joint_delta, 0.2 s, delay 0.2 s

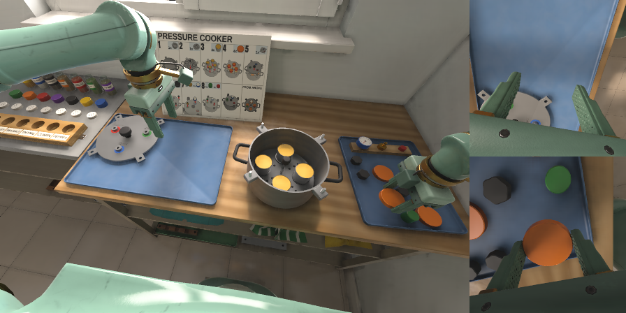R joints 60 74 -66 110 -134 96 97, 420 -390 843, 0 1 -100, -100 1 0, 58. L joints 101 51 -90 107 127 -110 -5, 485 240 975, 1 -1 -100, -99 13 -1, 66. Torso joints 291. Base. Head 8 54. Camera 157 10 1316, 58 8 -81, 14 -99 0

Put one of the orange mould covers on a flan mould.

R634406478554460675570490 B500500500
